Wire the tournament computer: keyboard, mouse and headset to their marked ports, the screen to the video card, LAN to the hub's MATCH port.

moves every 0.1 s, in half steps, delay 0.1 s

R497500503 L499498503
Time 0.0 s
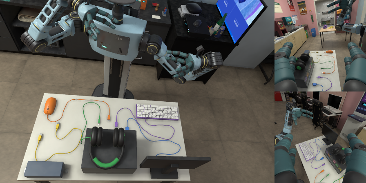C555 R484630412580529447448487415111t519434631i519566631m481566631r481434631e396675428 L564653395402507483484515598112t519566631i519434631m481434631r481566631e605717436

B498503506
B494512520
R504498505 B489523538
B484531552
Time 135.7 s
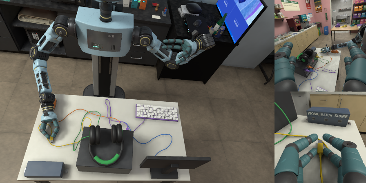C555 R418766340527528408404500472009t519488631i519513631m481513631r481487631e377733460 L566653415409507459460514590112t519566631i519434631m481434631r481566631e595717465

Rm500494499
Rt500496499i500502499m500495498r500506498
hold
Rt500495500
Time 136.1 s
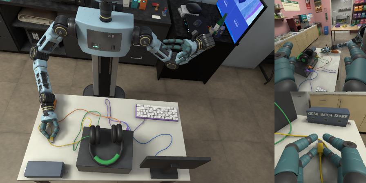C555 R418766340527528408404500472010t519487631i519513631m481513631r481487632e377733460 L566653415409507459460515590112t519566631i519434631m481434631r481566631e595717465

Rt500494501i500503500
Rt500494501i500504501r500505498
Rm500494498
Ri500504500
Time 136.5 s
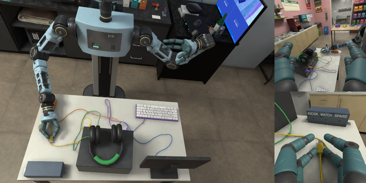C555 R418766340527528408404500472020t519480631i519516630m481513631r481487631e377733460 L566653415409507459460514590112t519566631i519434631m481434631r481566631e595717465

hold
hold
hold
R499482498i500503500
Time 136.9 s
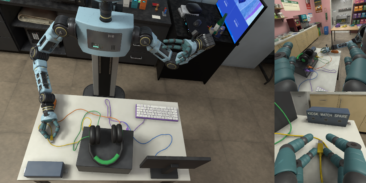C555 R418766340527528408404500472025t519478631i519520631m481513631r481487631e377733460 L566653415409507459460515590112t519566631i519434631m481434631r481566631e595717465

R502468493500504500500
R506466476501512502500
R512476462503520501500
R515488448504528501500
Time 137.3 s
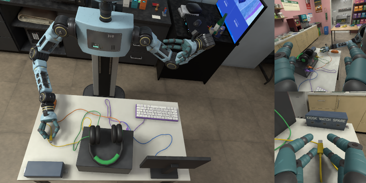C555 R418762337523529407403500476028t519478631i519522631m481513631r481487631e377733459 L566653416409507459460515590112t519566631i519434631m481434631r481566631e595717465

R518498445506532500500e577538455
R517502452506528500500
R512502464504522501500
R506500481503514501500
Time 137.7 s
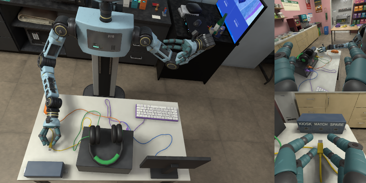C555 R421762327506532405400500494028t519478631i519522631m481513631r481487631e389739452 L566653415409507458460514590112t519566631i519434631m481434631r481566631e595717465

hold
hold
hold
hold
R501500478506500498500
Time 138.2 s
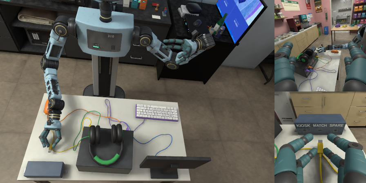C555 R422762325502533406400500498028t519478631i519522631m481513631r481487631e394741449 L566653416409507459460515590112t519566631i519434631m481434631r481566631e595717465

R500498460512500498500
R501498444514500497500
R499498445515500499500
R499496456
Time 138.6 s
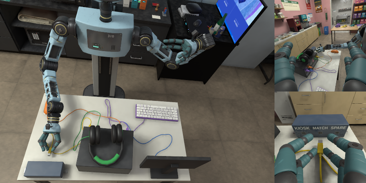C555 R422762319502538407400501498028t519478631i519522631m481513631r481487631e395738442 L566653415409507458460514590112t519566631i519434631m481434631r481566631e595717465

R499496468
R499496479
R499498485
R500500487
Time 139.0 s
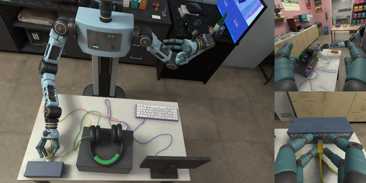C555 R422762312502541409400501498028t519478631i519522631m481513631r481487631e397735435 L566653415409507458460514590112t519566631i519434631m481434631r481566631e595717465

R500498487
hold
hold
hold
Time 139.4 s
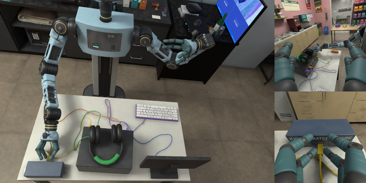C555 R422761310502541409400501498028t519478631i519522631m481513631r481487631e398734433 L566653416409507458460515590112t519566631i519434631m481434631r481566631e595717465

R497500499496500499500
R498500501489500500500
R498502501487500498500
R497502499487500498500
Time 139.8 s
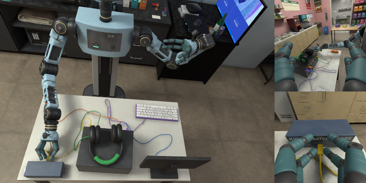C555 R422761310502539408400501498028t519478631i519522631m481513631r481487631e398735433 L566653416409507459460515590112t519566631i519434631m481434631r481566631e595717465

R498502494
R497502492
R499502490
R499500490
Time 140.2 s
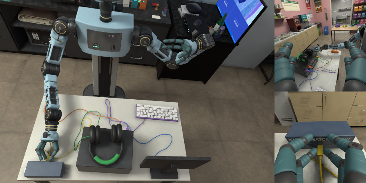C555 R422762309502534406400501498028t519478631i519522631m481513631r481487631e400736434 L566653416409507459460515590112t519566631i519434631m481434631r481566631e595717465

R499500492
Rt500499500i500500501
Rt500498500i500501501
Rt501497500i500501502
